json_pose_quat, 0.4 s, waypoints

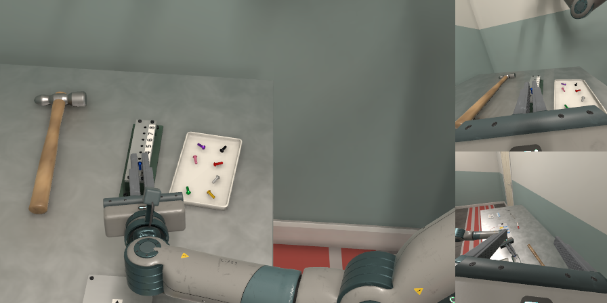R 639 -360 1310, 55 72 -43, 77 -63 -7, 128. L 670 -130 868, 6 -99 -14, -100 -6 1, 8. Camera 634 815 1839, -9 -70 -71, -100 9 4
{"right": {"position": [0.639, -0.360, 1.310], "rotation": [0.254, -0.771, -0.346, -0.470], "gripper": 0.128}, "left": {"position": [0.670, -0.130, 0.868], "rotation": [0.451, 0.551, -0.518, 0.474], "gripper": 0.008}}

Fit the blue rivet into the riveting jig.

{"right": {"rotation": [0.253, -0.771, -0.347, -0.470]}, "left": {"position": [0.676, -0.129, 0.861], "rotation": [0.463, 0.557, -0.507, 0.466], "gripper": 0.006}}
